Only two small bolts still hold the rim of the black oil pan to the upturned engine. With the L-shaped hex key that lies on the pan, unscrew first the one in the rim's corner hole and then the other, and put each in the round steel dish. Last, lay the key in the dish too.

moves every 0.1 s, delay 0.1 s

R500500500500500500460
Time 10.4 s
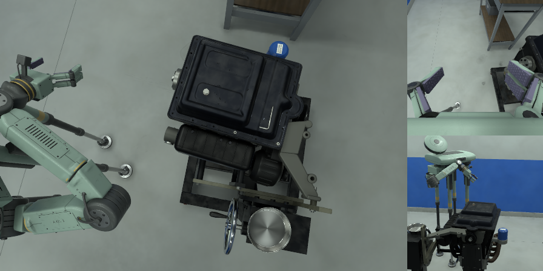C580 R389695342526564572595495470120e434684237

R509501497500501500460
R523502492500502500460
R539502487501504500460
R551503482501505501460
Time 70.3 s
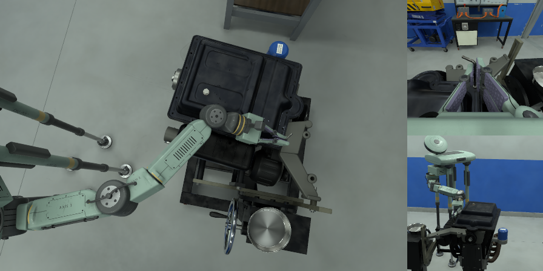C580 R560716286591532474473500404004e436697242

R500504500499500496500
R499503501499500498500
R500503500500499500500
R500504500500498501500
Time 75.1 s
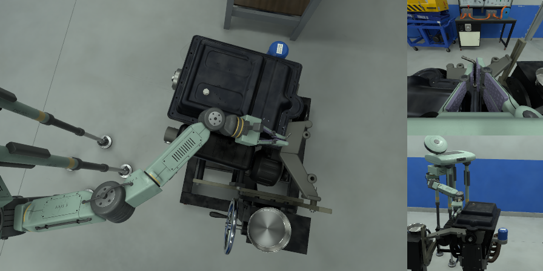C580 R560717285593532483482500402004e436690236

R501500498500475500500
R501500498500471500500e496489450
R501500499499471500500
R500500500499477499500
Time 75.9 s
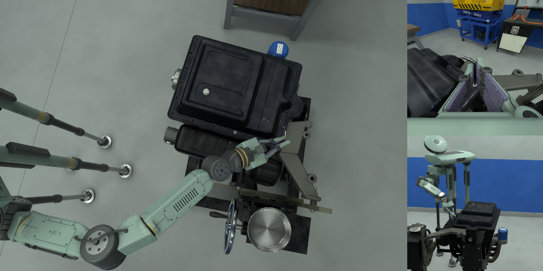C580 R560717284587532538541499409004e433683212

R501501501500490499500e493474521
R502499500501490499500e493472530
R501498500500490500500e497484525
R501499500499489501500e501500510
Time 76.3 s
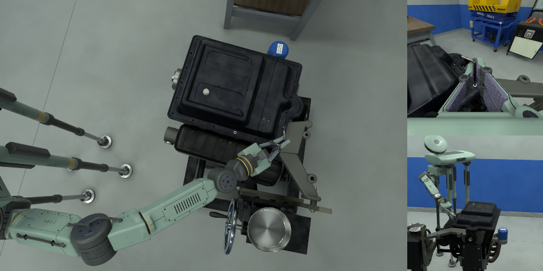C580 R561717284579532552555500416004e430674221

R500499500500489500500
R500499500500489500500
R500499500500487500500
R500499500500487500500
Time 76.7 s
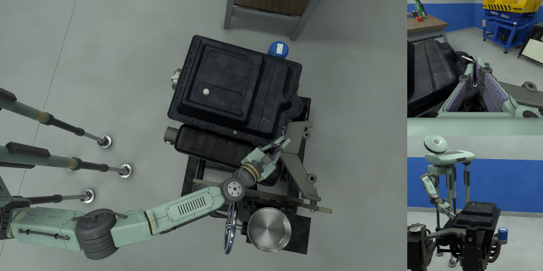C580 R561717284569533565569499427004e433679223

R500496500
R500493500501502500500
R500492501501516500500
R499496501500527500500
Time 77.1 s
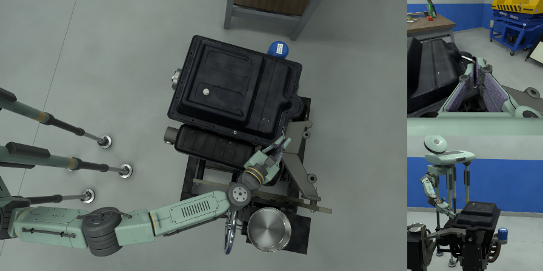C580 R561715284571532563567500426004e432678222

R498499502499534500500e490479494
R498501501499537500500e496492506
R499501501500538500500
R500499503500539499500e505512541
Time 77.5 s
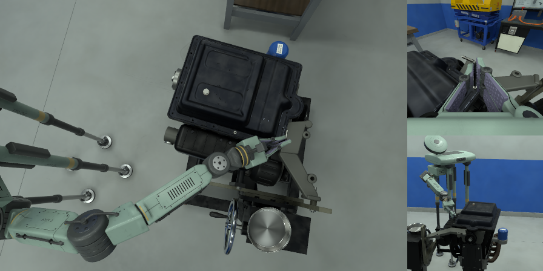C580 R561715285592532521522500403004e430673225

R500499504500541500500e510532553
R499501502500534500500e509539551
R498504499500523501500
R498502498499511500500
